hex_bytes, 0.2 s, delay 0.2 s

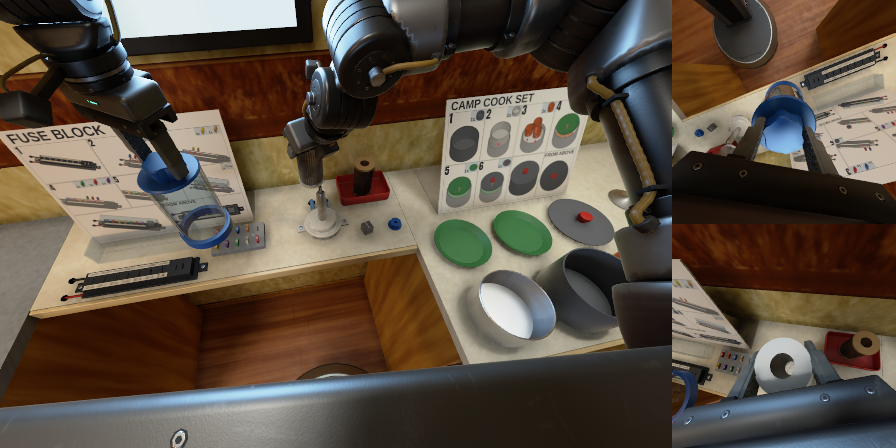R -63 341 442, -34 77 53, 84 0 54, 56. L -256 256 293, 0 100 0, -92 0 40, 51. Base. Head -5 54. Camera 593, 0 81 58, 100 0 0

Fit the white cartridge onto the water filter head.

7F38097FD8008008008C3800800800800800800A53800800800800800
